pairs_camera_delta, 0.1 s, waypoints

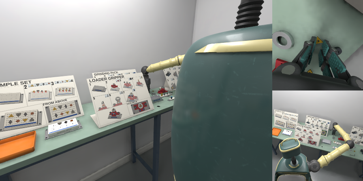R 113 14 1291, 9 94 34, -71 -18 68, 18. Base. Camera 1276, -2 -96 -28

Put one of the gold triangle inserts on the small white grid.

position x=+2 y=-14 z=-7 rotation rx=+0.2 ry=+0.1 rz=-0.1 grip=-4 | base forward=+0 left=+0 turn_left=+0.0
